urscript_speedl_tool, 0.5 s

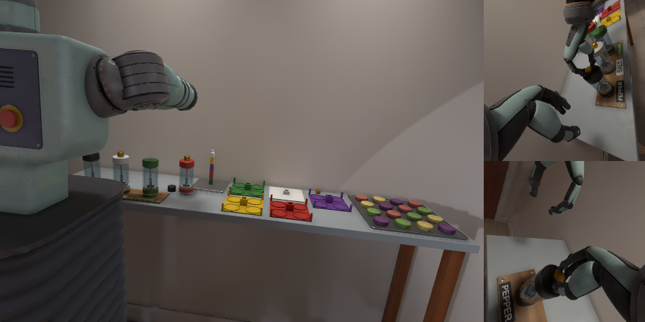R -526 240 962, 0 100 0, -45 0 89, 12, tips 12 27 104, 21 54 105, 5 49 104. L -671 197 968, 0 100 0, -72 0 -70, 33, tips 13 -17 104, 20 -62 105, 6 -62 105. Base. Camera 1244, 2 24 97, 100 -8 0

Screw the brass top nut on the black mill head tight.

speedl(in_tool([0.001, 0.001, -0.002, 0.01, 0.00, 0.39]), a=5) # right
rq_move(255) # right
set_thumb([0.000, 0.004, -0.004]) # right
set_index([-0.002, -0.002, 0.001]) # right
set_middle([0.001, -0.001, -0.002]) # right
speedl(in_tool([0.000, 0.000, 0.000, 0.00, 0.00, 0.00]), a=5) # left
rq_move(153) # left
set_thumb([0.000, 0.000, 0.000]) # left
set_index([0.000, 0.000, 0.000]) # left
set_middle([0.000, 0.000, 0.000]) # left
set_base([0.000, 0.000, 0.000])
